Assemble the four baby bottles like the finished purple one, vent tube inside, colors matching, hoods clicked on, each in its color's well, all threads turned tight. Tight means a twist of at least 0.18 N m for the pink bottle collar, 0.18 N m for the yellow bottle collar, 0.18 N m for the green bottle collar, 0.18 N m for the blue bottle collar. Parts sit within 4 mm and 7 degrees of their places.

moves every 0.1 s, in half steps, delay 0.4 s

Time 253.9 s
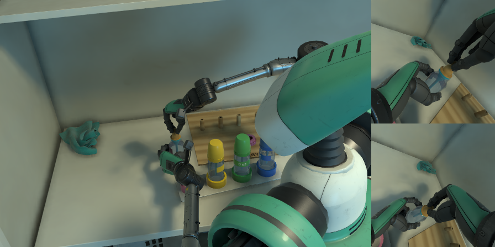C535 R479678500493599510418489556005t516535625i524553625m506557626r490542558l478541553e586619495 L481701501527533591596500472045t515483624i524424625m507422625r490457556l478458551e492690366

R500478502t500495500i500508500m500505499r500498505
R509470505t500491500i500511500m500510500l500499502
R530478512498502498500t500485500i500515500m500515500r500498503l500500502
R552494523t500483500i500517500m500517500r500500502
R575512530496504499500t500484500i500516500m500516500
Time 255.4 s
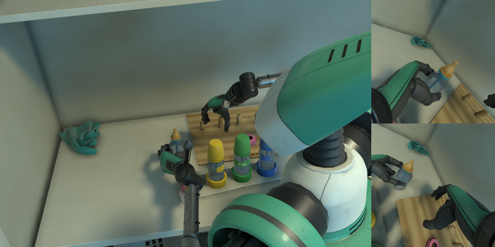C535 R518686514497600505422494562068t515505625i524588625m507589625r490540566l478540559e621626490 L481701501527533591596500472045t515483624i524424625m507422625r490457556l478458551e492690366

R572548529
R549540522498502498500
R528528512
R511514507
hold
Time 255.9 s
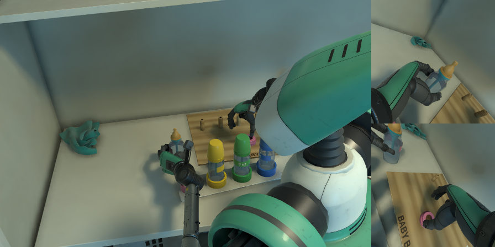C535 R541699522499600501425499566068t515505625i524588625m507589625r490540566l478540559e638631481 L481701501527533591596500472045t515483624i524424625m507422625r490457556l478458551e492690366

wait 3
R496510501
R496522499
R496528499498502498500
R498528500t500503500i500496500m500497500
R498528502500500500500t500505500i500494500m500495500
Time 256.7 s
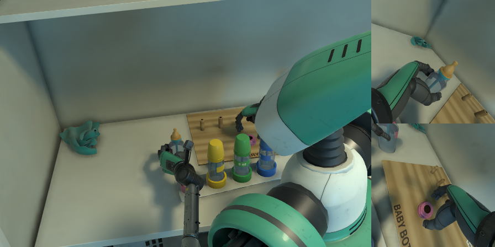C535 R547703524500600500425500566068t515505625i524588625m507589625r490540566l478540559e641632478 L481701501527533591596500472045t515483624i524424625m507422625r490457556l478458551e492690366

R500524502i500494500m500495500
R500514500t500504500i500494500m500495500
R500506500t500504500i500495500m500495500
Ri500495500m500495500
Rt500504500i500495500m500495500
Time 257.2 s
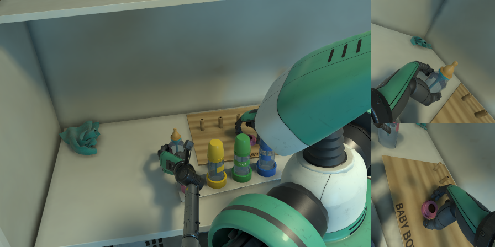C535 R546710524501600500425500567063t515508625i524585625m507586625r490540566l478540559e639632480 L481701501527533591596500472045t515483624i524424625m507422625r490457556l478458551e492690366

Rt499504500i500495500m500495500
Rt499499500i500495500m500495500
Rt500503500i500499500m500498500
Rt501511499i499497500m500497499r500500498l501500499
Rt502519497i499495499m500495498r500500497l501500497
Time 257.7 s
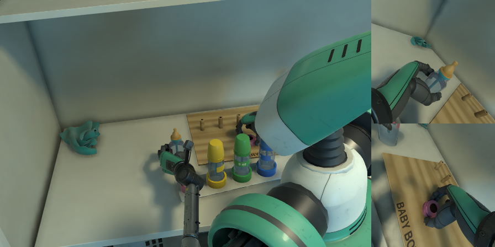C535 R546712524500600500425500566050t516513625i524577625m506579625r490540566l478540559e639632480 L481701501527533591596500472045t515483624i524424625m507422625r490457556l478458551e492690366

Rt502519497i499493499m500493498
R498498502t501519497i499490498m499489497r500500497
R496478501500498500500r500500497l500500498
R492454499500496500500l501501498
R477434493498486500500r500500497l500501498
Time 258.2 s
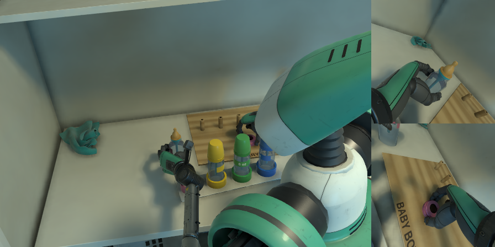C535 R546712524500600500425500566046t515515624i524575626m507577626r490540564l479540558e639632480 L481701501527533591596500472045t515483624i524424625m507422625r490457556l478458551e492690366

R462424487498474500500
R452428484500466500500r500501497l500500498
R447440483500462498500
R445450483500462498500r500501498l500501498
R445456483500462500500
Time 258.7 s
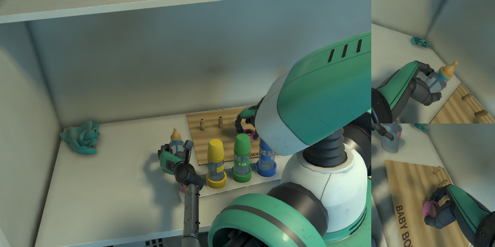C535 R544703523500600500422500563045t516515624i524575625m506577625r490540560l479540554e640631479 L481701501527533591596500472045t515483624i524424625m507422625r490457556l478458551e492690366

R445458483500464500500
R445462483498464500500t500518497r499501499e459482526
R445466481498462500500e455478526
R445468483500462500500e449478525
R447472483500464500500r500502499l500500499e450484521
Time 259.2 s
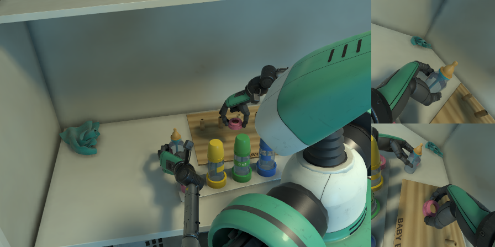C535 R531687518501600500406501533045t516515624i524575625m506577625r490541557l478541552e633629484 L481701501527533591596500472045t515483624i524424625m507422625r490457556l478458551e492690366

R445472483500464500500e448486519
R445474483500462500500e444484518
R447476483500462500500e442484516
R447478483500464500500
R445482483500464500500
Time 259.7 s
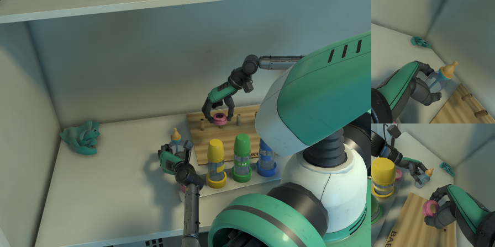C535 R517678513501600500400501500045t515515624i524575625m506577625r490542556l478542551e620624491 L481701501527533591596500472045t515483624i524424625m507422625r490457556l478458551e492690366

R445484483500462500500
R445486483500462500500
R447488483500464500500
R447492483500464500500
R447498483500464500500
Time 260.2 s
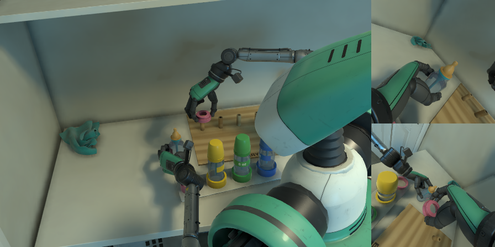C535 R502671508500600500406500466045t515515624i524575625m506577625r490543556l478542551e604621495 L481701501527533591596500472045t515483624i524424625m507422625r490457556l478458551e492690366

R447506483500464500500e418500489
R453514484500468500500
R462522487500474500500
R473532494500482500500
R484536498500490500500
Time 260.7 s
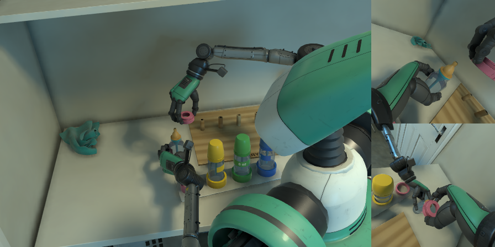C535 R488668503500600500423500436045t515515624i524575625m506577625r490543556l478542551e583621495 L481701501526533591596500472045t515483624i524424625m507422625r490457556l478458551e492690366

R494524501
R498508500
hold
hold
hold
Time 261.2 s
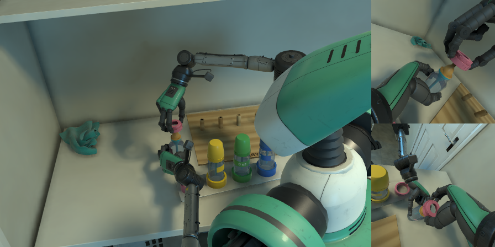C535 R479674500500600500439500421045t515515624i524575625m506577625r490543556l478542551e569624492 L481701501527533591596500472045t515483624i524424625m507422625r490457556l478458551e492690366

R502508502
R506516499 Li498524494m498524492
R506524499
R502530502
R498532502
R498532502
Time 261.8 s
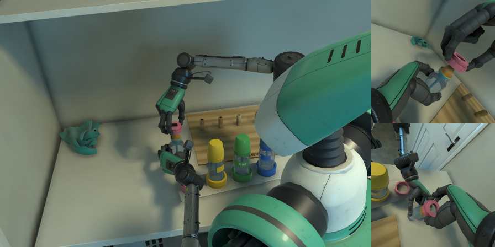C535 R479676499500600500439500421045t515515624i524575625m506577625r490543556l478542551e569625492 L481701501527533591596500472045t515483624i524424625m507422625r490457556l478458551e492690366

R498526502
R500518502
R500512500
hold
hold
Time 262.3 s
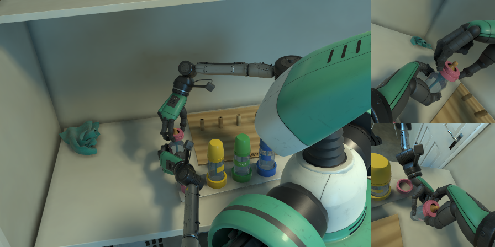C535 R480683499500600500439500421045t515515624i524575625m506577625r490543556l478542551e570628492 L481701501527533591596500472045t515483624i524424625m506422625r490457556l478458551e492690366

R500504502
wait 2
R498504502500512498500m501490498e506492503
R498504502500528498500
R498504502500552500500
R496504503500572500500e560478514
R498504502500586500500
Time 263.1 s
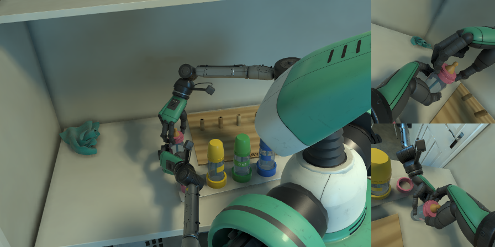C535 R480685499499600500439500421045t514515624i524574625m505576625r490543556l478542551e570629492 L481701501527533591596500472045t515483624i525424625m506422625r490457556l478458551e492691366

R496504503500590500500e545446502
R496504503500584502500e524432495
R496504503500576502500
R498504502498572500500
R498504502498572500500e493480495
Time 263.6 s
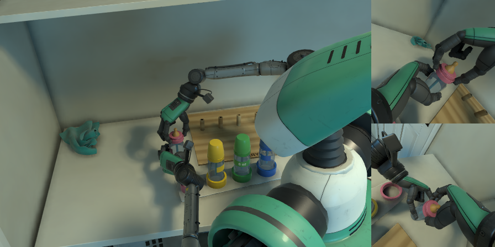C535 R479685499501600500408501461045t514515624i524574625m507576625r490543556l478542551e581624495 L481701501527533591596500472045t515483624i525424625m506422625r490457556l478458551e492691366

R496504503500574500500e488510502
R497504504500580500500t503519497
R497504504500590500500
R497504504500598500500e435492482
R499502506500602500500
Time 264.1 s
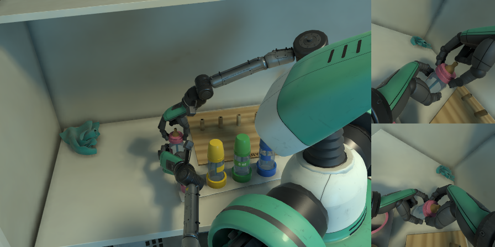C535 R479686499500600500405500531045t514515624i524574625m507577625r490543556l478542551e583611493 L481701501527533591596500472045t515483624i525424625m506422625r490457556l478458551e492690366

R499502506498604500500e415498469
R499502506498604500500
R501502504500604498500
R501504504500604498500e420522456
R503504504500598498500
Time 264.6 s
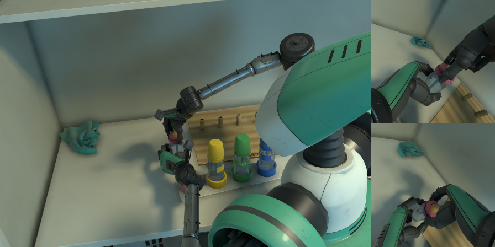C535 R479686500499600500458500591045t515515624i524574625m507576625r490543556l478542551e571611490 L481701501527533591596500472045t515483624i525424625m506422625r490457556l478458551e492691366

R502502502498580498500
R502502500498558500500
R502502500498530500500
R500502500
hold
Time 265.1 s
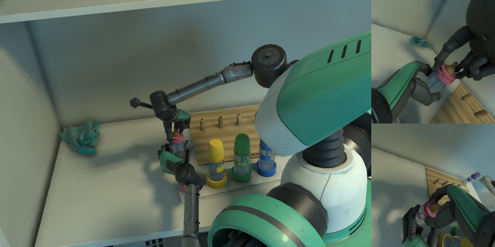C535 R479686501499600501547500588045t515514624i524573625m507576625r490543556l478542551e550615480 L481701501527533591596500472045t515483624i525424625m506422625r490457556l478458551e492691367

hold
R500502500500502498500t502513499i499494499m500494499
R498502502500504500500t500503500i500499500m500499500
R498502502t500499500i500501500m500501500
R498502502500500500500t500499500i500501500m500501500
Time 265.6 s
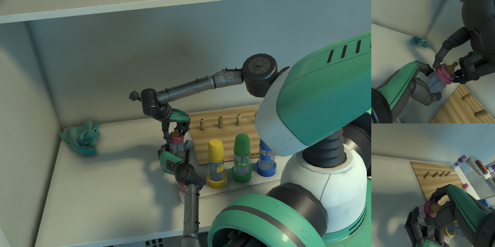C535 R479686501499600500568500573045t515514624i524573625m507576625r490543556l478542551e545619477 L481701501527533591596500472045t515483624i525424625m506422625r490457556l478458551e492691366

R498502500500486498500t500498500i500502500m500502500
R498502500500470500500t500498500i500503500m500502500
R498502500500448500500t500495500i500508500m500507500r500499502l500499501e537472523
R498500500500430500500t500497500m500505500r500496504l501498505
R498500500500414500500t500499500r500499504l501499504
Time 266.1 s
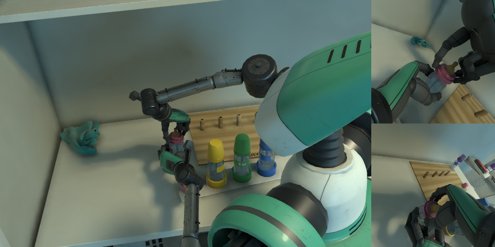C535 R479686501500600500569500573049t515512625i524575625m507577626r490543556l478542551e544619476 L481701501527533591596500472045t515483624i525424625m506422625r490457556l478458551e492691366

R498500498500406500500t500501500r500498504l501498504e572476539
R498500498500404498500r500500506l501499504
R498500498500404498500l500499504e575488530
R500502498498404500500
R500502498498404500500r500500502
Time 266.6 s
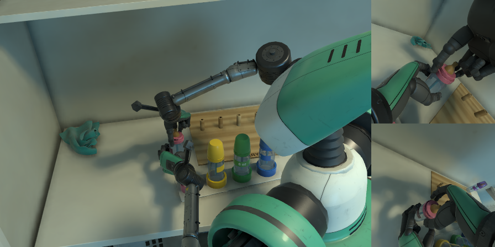C535 R479686501500600500515500599060t515509625i524583625m507583626r490541560l478540555e555613483 L481701501527533591596500472045t515483624i525424625m506422625r490457556l478458551e492690366

R500500500500404500500l501500501e571512521
R502502500500406500500
R500502502498414500500
R500502502498422500500 Li497525493m500524492
R501500504498430500500t500505500i500495500m500495500
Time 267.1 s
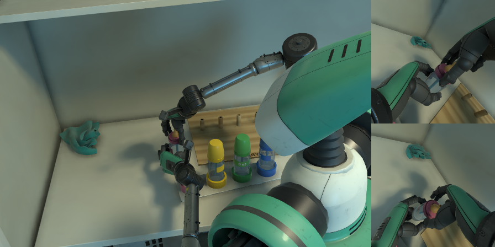C535 R479686500501600500432501574059t515509625i524583625m507583626r490540566l478539559e575611491 L481701501527533591596500472045t515483624i525424625m506422625r490457556l478458551e492690366

R501500504500438500500e507526505
R500502502500454502500i500495500m500495500
R500502502500476502500t500499500i500495500m500494500
Ri500495500m500499500
Ri500495500
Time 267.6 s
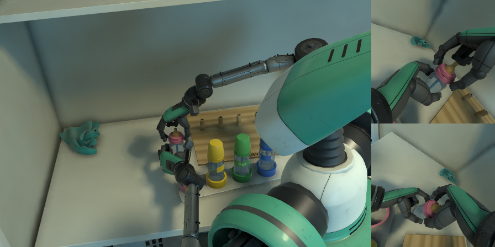C535 R479686499501600500400501509054t515512625i524581625m507581626r490540566l479539560e585617494 L481701501527533591596500472045t516483624i525424625m508422625r490457556l478458551e492690366

R498502502498506498500t499501500i499500500m500498499
R498502502498518498500t500508500i499497500m500495499r500500499l500501499
R498502502500536500500t500515498i499494499m500492498r500500497l500500498
R498502502500556500500t501519498i499491499m499491498l501500497
R498502502500572500500m499491498r500500497l501500497e494490497
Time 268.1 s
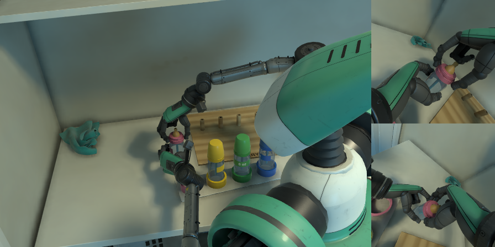C535 R479686499500600500400500494050t516511625i524575625m507578626r490540566l479539560e585620495 L481701501527533591596500472045t516483624i525424625m508423625r490457556l478458551e492691366

R496502503500584500500t502518497i499490498m499489497r500500497
R497500504500592500500r500500497l500500498
R497500504500596500500r500500497l500500498
R497500504500598500500m500489498r500500497l500501498
R499500504500598500500
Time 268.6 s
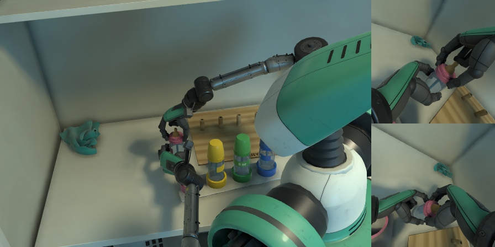C535 R479687499500600499408501539046t515514625i524575626m506577625r490540563l479539556e584616494 L481701501527533591596500472045t516483624i525424625m508423625r490457556l478458551e492691366

R499500504500598500500m500490498r500501497l500501498e417500471
R501500504500598500500
R501500504500598500500
R501500504500598500500r499501499l500501499e422512456
R502500502500592500500
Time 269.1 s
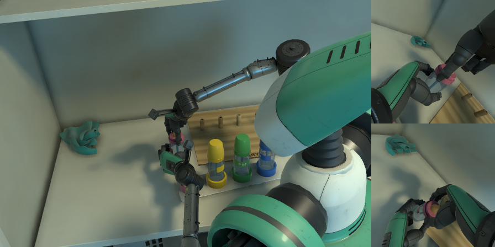C535 R479687501500600499471500596046t515514624i524574625m506576626r490540559l479540553e570616491 L481701501527533590596500472045t516483624i525424625m508423625r490457556l478458551e492691366

R502500502500574500500
R500500502500552500500r500502499 Lt502457484
R500500500500528500500
hold
hold
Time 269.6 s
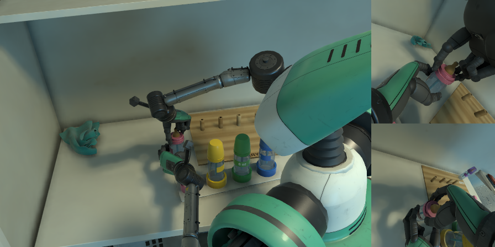C535 R479687501499600500555500584046t515514624i524574625m506576626r490542557l478541551e550619481 L481701501527533590596500472045t516483624i525424625m508423625r490457556l478458551e492690366

R498500500500500500500t501517498i499492499m499491498
R498500502500502500500t500507499i500496499m500496499
Rt500499500i500501500m501500500
R500500500m500501500
R500500500498486500500t500499500i500502500m500502500e509486507
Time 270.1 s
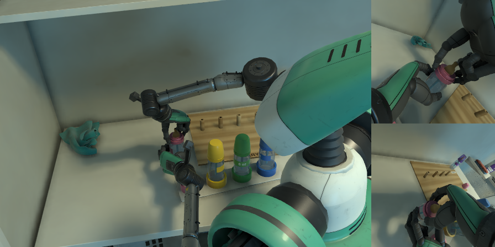C535 R479687501499600500569500572046t515514624i524574625m506576626r490543556l478541551e545622477 L481701501527533590596500472045t516483624i525424625m508423625r490457556l478458551e492690366

R498500500498468500500t500498500i500502500m500502500
R498500500500448500500t500496500i500503500m500504500
R496500501500430500500t500495500i500507500m500506500r500498503l500499502
R498500500500416500500t500499500m500504500r500499503l501498505e561474536
R498500500500408500500r500498506l500499504
